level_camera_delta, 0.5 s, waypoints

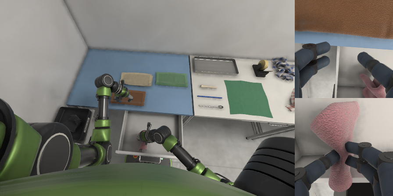R -14 884 139, -8 100 1, 99 8 -10, 4, tips 0 -13 144, 12 9 145, -12 7 146. L -153 781 381, 0 100 5, 99 0 -10, 40, tips 0 29 145, 12 -28 147, -12 -28 146. Base. Head 6 63. Camera 1692, 0 89 45, 100 0 0

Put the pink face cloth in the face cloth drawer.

R605574490503500532496t500529483i500479490m500476487 L500500500t500501500i500499500m500499500 B500500500 E501500
